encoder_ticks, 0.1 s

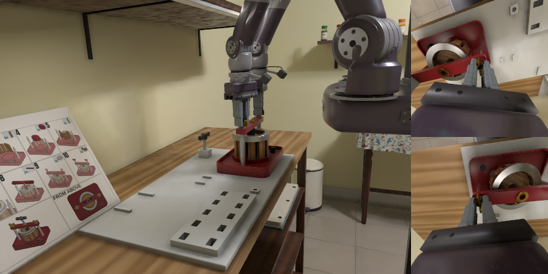R joints -3 14 32 108 0 27 -1, 388 -170 1029, -1 0 -100, -7 100 0, 17. L joints -27 18 32 97 1 32 0, 389 20 1029, -1 0 -100, 45 89 -1, 16. Torso joints 815. Base. Camera 80 936 1222, 42 -88 -24, -91 -42 -5
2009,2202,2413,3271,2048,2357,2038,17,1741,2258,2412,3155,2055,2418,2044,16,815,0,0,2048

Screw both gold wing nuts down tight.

2008,2200,2414,3274,2042,2353,2364,0,1741,2259,2411,3152,2052,2422,1729,1,815,0,0,2048
